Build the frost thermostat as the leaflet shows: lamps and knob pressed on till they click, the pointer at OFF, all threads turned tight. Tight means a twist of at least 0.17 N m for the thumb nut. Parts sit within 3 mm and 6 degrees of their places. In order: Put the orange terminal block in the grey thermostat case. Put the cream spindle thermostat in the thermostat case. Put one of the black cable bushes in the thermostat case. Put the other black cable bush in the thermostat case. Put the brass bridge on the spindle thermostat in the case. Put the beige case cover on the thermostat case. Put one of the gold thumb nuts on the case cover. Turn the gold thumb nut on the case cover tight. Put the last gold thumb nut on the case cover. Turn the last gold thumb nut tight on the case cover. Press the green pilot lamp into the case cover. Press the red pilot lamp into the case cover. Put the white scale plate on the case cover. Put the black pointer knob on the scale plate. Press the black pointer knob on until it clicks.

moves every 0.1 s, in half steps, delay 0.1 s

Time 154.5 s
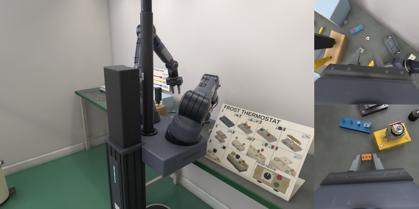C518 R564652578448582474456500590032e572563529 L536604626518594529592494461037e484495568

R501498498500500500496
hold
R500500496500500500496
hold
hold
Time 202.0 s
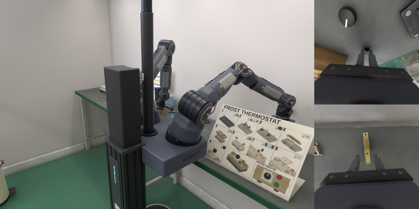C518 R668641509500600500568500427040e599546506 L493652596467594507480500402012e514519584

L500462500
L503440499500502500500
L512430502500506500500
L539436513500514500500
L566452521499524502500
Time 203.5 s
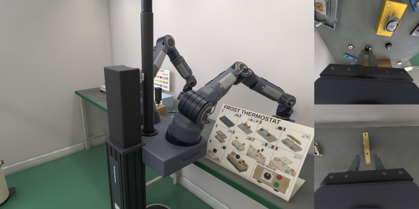C518 R669641509500600500568500427040e599546506 L550630614478594526421499439012e515515580

L595494531501534498500
L592496529501534498500
L574510524501532498500
L553526516501530498500
L527530509501522498500
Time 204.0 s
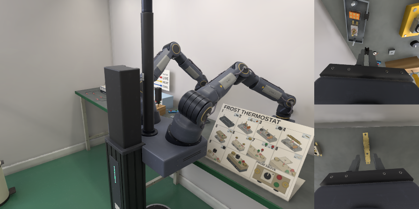C518 R669641509500600500568500427040e598546506 L572632621488594531406499466012e523525583

L508526502501512498500
L500516500501506498500
hold
hold
hold
L497516498
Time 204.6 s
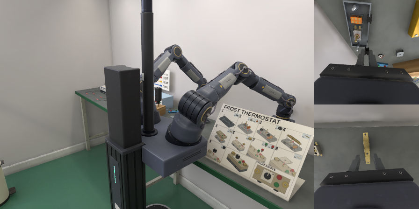C518 R669641509500600500568500427040e599546506 L574636622491594533404500471012e524528583

L496534500500498500500
L497544501
L497542501502498501500
L497530501
L498516499
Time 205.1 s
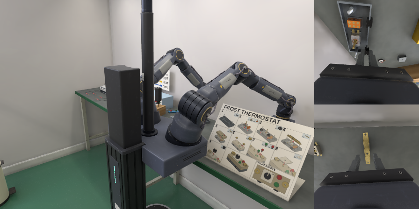C518 R669641509500600500568500427040e599546506 L573646622489594533405500470012e528534584

L499506497
L499504497
L498504499
L498506499
hold
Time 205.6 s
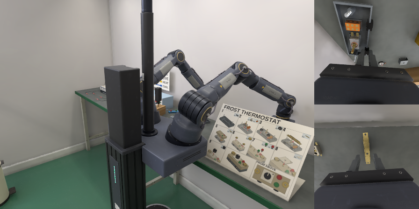C518 R669641509500600500568500427040e599546506 L573648622489594533405500470012e529535584

hold
hold
L498506499
L498512499
L497512501
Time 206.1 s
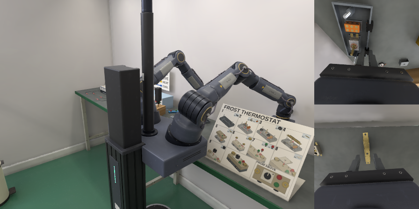C518 R669641509500600500568500427040e599546506 L573650622489594533405500470012e530536584

L497508501
L498504499
hold
hold
R499514497 L498498499500500500510
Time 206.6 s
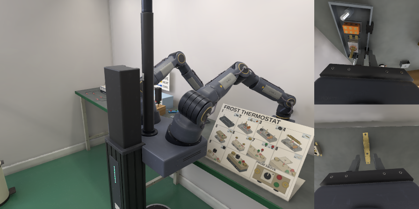C518 R669641509500600500568500427040e599546506 L573652622489594533405500470012e530537585

R501532498500498500500 L498496499500500500505
R501548498 L498482499
R500552496 L498462499
R498542496 L498440499
R498526499 L497424498499500497504
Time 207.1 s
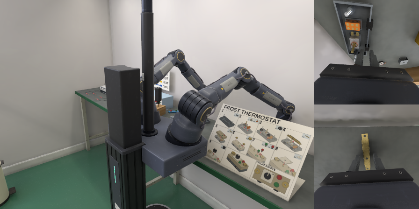C518 R669653508500600500569500427040e602553505 L573644622489594533405500470017e528532584

R497512501 L497424498498500492500
R498502499 L496432500495502484512
L496444500493504475500
L496456500490504469519
L496464500491502467500
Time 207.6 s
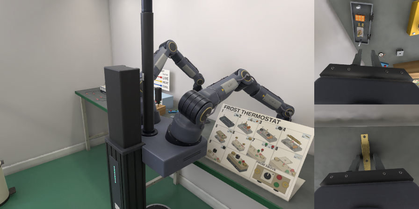C518 R669654509500600500569500427040e602554505 L573627622508596528405516472036e513519585

L495468502493502471500
L496474500494502478500
L497482498496502486500
hold
L498496499499500497503
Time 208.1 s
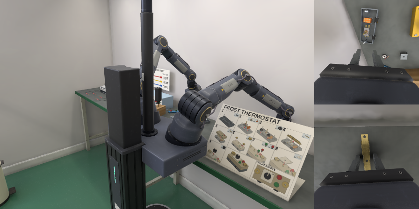C518 R669654509500600500569500427040e602554505 L572621622524594524409531472036e502514587

hold
R498498499503500499496 L498500499
hold
R499498497500500500500
R498498499
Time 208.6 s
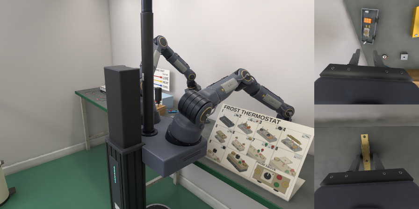C518 R669654509500600501569500427036e602554505 L572622622525594523409531472039e502515587

R498498499500500500496
hold
R498498499500500500496
hold
R498498499500500500496
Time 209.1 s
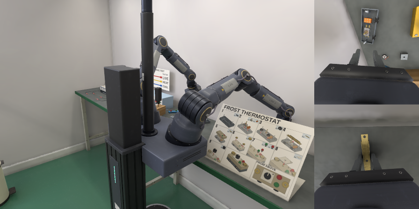C518 R669654509500600500569500427028e602554505 L572622622525594523409531472039e502515587

hold
R498500499500500500496
hold
R498500499500500500496
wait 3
R499480497e496494502
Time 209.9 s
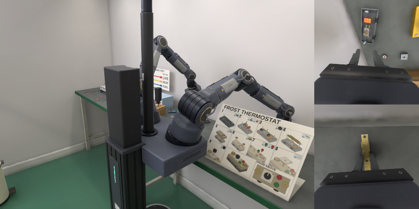C518 R669654509500600500569500427020e602554505 L572622622525594523409531472039e502515587

R497458498500502500500e490480506
R492432502500510500500e480460507
R481424505500522500500e473452510
R466436508500544500500e461454519
R449458513500566500500e454464529
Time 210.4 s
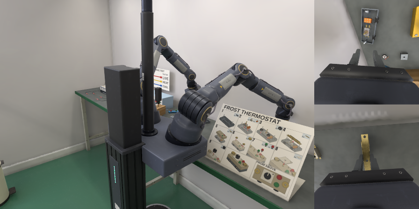C518 R666640509500600500558500419020e595543508 L572622622525594523409531472039e502515587

R444474514500574500500e451476534
R443478516500576500500e448482535
R440482517499576502500e446486534
R439482518499576502500e445488533
R434482532500574500500e436492535
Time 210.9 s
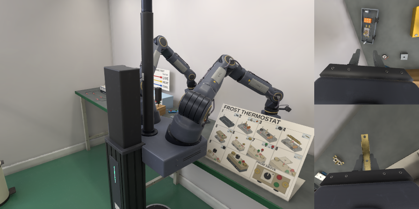C518 R651633514500600500492500400020e580537518 L572622622525594523409531472039e502514587

R428482546502570501500e426494537
R427486564500558500500
R432490576500548500500
R442486573500554500500
R450480568502568501500e443518523
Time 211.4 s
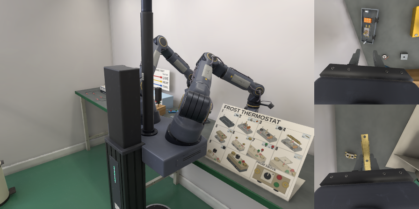C518 R632630530500600500439500421020e560536527 L572622622525594523409531472039e502514587

R462478554502570501500e454520520
R472478542500564500500e467514514
R480484528500548500500e480508507
R487490515502532501500e488508505
R494494506502516501500e496506502
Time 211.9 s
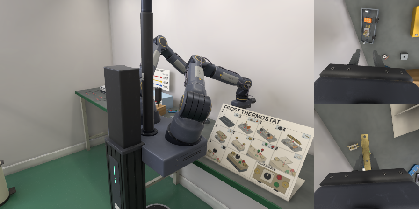C518 R624625543500600500406500465020e551540530 L572622622525594523409531472039e502515587

hold
hold
hold
B500504500
B500515500
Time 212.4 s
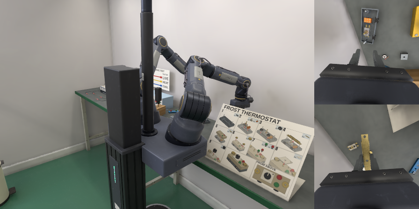C518 R623625544500600500405500470020e550540530 L572622622525594523409531472039e501515588

L498498499 B499531500
B499544501
R494496503499500497500 B499552501
B499554501
B499551501
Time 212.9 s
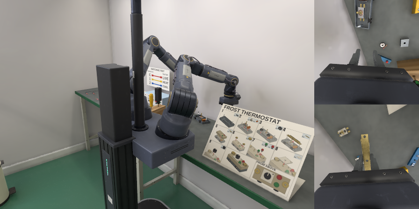C518 R608624562501600500405501469020e534540549 L556622641525594523409531472039e486515606

B499541501
B499528500
B500512500
hold
R502500497
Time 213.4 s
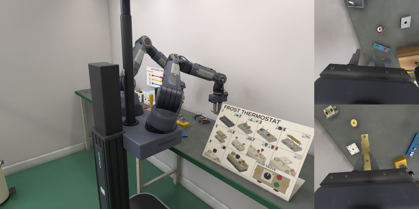C518 R599624572501600500405501469020e526540559 L547621651525594523409531472039e478514615

hold
hold
hold
hold
hold
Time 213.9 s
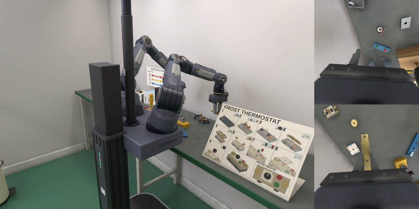C518 R599625573501600500405501469020e526540559 L547622651525594523409531471039e477515616

R490502513 L495494504498488496500
R481506533 L488490514492472493503
R473512559 L479484525488454489500
R470516577500502500500 L472478532486442485505
R466520591e494542515 L469474538482432483500
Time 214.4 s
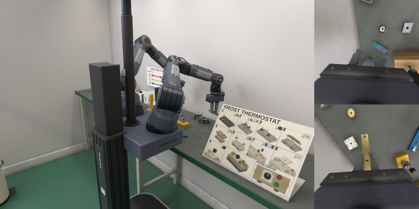C518 R594627585501600500405500470020e523544560 L543619656525594524426534442044e475513615

R463520594e494546515 L469476538480428482500
R450514587e487536511 L469476538480428482500
R441510575e482526508 L467474537480430482505
R463520564e502536508 L463476536482430483500
R493534556 L463476536482428483500
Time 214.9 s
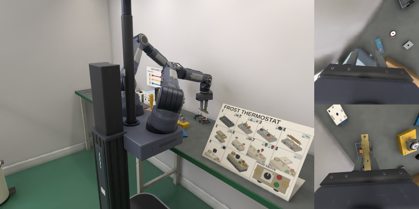C518 R582632608501600500405501470020e520554563 L534612667525594523486527405049e470510614

R517534535 L464480535480428482500
R523524516 L460482534480428482505
R517510503 L452484535480428482500
L450486531482430483503
L443490532480428482500
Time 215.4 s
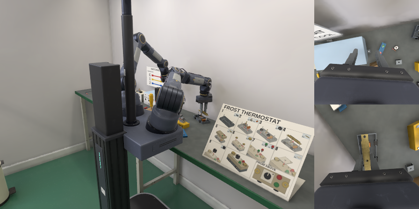C518 R586638613501600500405501470020e528560563 L523608677525594523554506416057e466509614

L439492530480430482504
L433496528480428482500
L428500526482430483504
L416508521482430483500
L407512521482428483504
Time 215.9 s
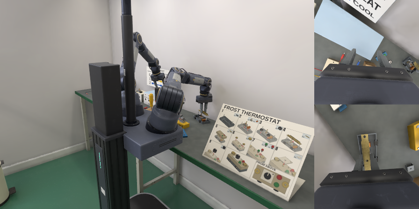C518 R586638613501600500405501470020e528560563 L503608685525594523594482470065e459508614

L402516518480428482500
L403518512480430482504
L413520503480430482500
L420522496480428482503
L434524487481430485500
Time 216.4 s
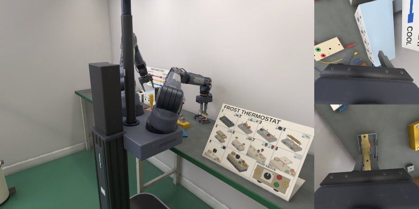C518 R586638613501600500405501470020e528560563 L479614688526594523585467540076e452508615

L439524481481430485500
L445524475482430483500
L450522471482430483505
L454524467480430482500
L458524465480430482500
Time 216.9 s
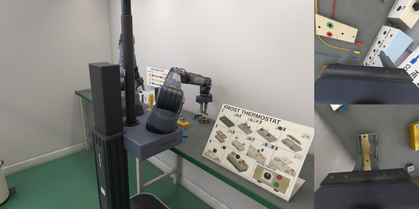C518 R586638613501600500405501470020e528560563 L464621682526594523535469589081e449508615

L456526464480428482500
L458526465482428483505
L462530466482428483500
L469532470480430482500
L478536478481434485500
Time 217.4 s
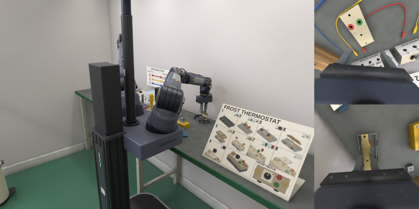C518 R586638613501600500405501470020e528560563 L453630674526594523465487593086e447510617

L486538485483440486500
L494532490488456489500
L498520496492470493500
L499508497498486496500
hold
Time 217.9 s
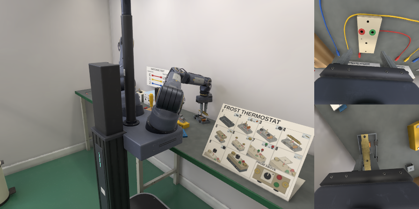C518 R586638613501600500405501470020e528560563 L452637672526594523433500574086e448514621

L499498497500500500500
hold
hold
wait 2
L500498496
L500496496
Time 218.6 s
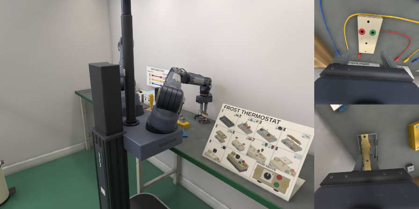C518 R586638613501600500405501470020e528560563 L452637672526594523433500574086e448514621

L500496496
hold
hold
hold
R495504504502500501500
R491508511
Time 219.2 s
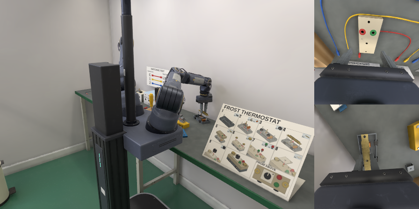C518 R586638614500600500405500470020e528560563 L452637672526594523433500574086e448514621

R493508508
R499508502
R501510498
R500514496
R500520496
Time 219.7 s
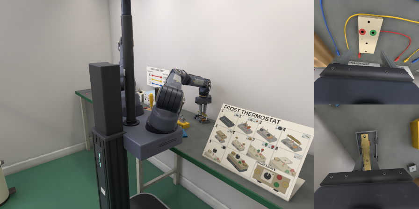C518 R585642615500600500405500470020e529563564 L452637672526594523433500574086e448514621

R499524497
R499520497
R499514497
R499506497
hold
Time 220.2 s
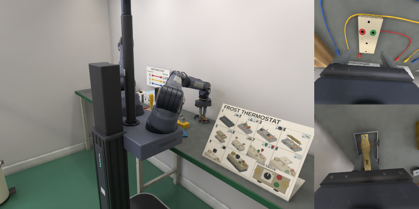C518 R585647615500600501405500470020e530565564 L452637672526594523433500574086e448514621

R499498497
hold
R501498498500500500510 L499502497
L496516495
R499496497 L491534495
R499480497 L490550494
R500458496 L491558495
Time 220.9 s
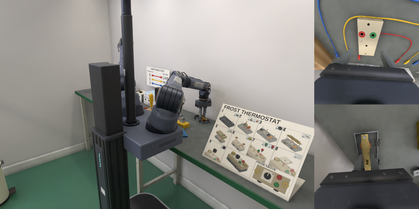C518 R585647615500600500405500470024e530564564 L450643671526594523433500574086e445519625

R502438488e486466497 L496548495
R509432473501502498500e480460498 L498530496500498500497
R522450441502506497500e474456497 L499512497
R533474410501508494500e472458496
R539490396502510492503e475464495 L500498496500500500497
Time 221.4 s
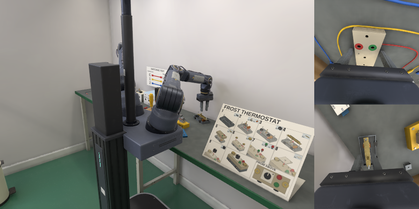C518 R589633606502600502404502473030e523553563 L450652671525594523433500574083e443524628

R540492394502510492500e485468494
R540492394502510492500e495470493 L499498497500500500497
R540494398502510492500e502474492
R541494399500508491500e514476492 L501498498500500500497
R545494401501508494500e524478491
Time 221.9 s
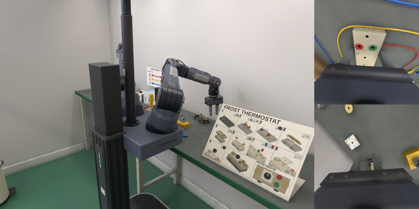C518 R599631578510599504402510482033e522544560 L450652671525594523432500574074e443524629

R552494401500508496500e541482489 L499498497500500500497
R559494405500506496500e552486486
R568496412502502497503e565492482 L499498497502500501497
R573498420e576498479
R581496427e584504474 L501496498501500498497
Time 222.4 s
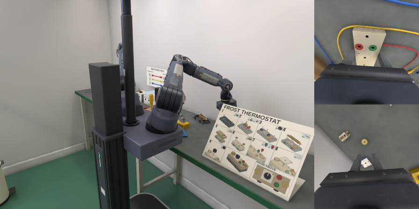C518 R616630553514599505402514487033e539541556 L450652671525594523433500574068e443524628

R583496432e583510472 L499498497
R586494430499504497500e581512468 L499498497500500500497
R586488430501508494500e574508464 L499498497
R583482428506514490500e563502462
R577478429509518484503e553498464
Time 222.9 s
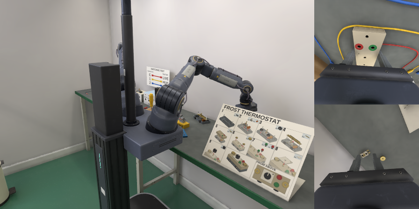C518 R639628534516599505402517491036e559542546 L450652671525594523433500574066e442524629

R572472431511522481500e543492465
R561474438510524483500e534492469
R541480457508518486500e521494480
R524486474506512490500
R510492487
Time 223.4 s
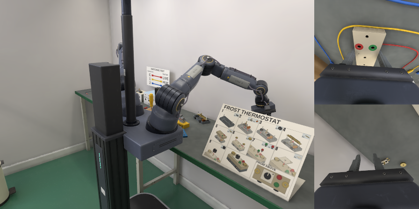C518 R655622519532595508405531511039e567540539 L450652671526594523433500574066e442524629

hold
hold
hold
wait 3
L499480497
L499458497
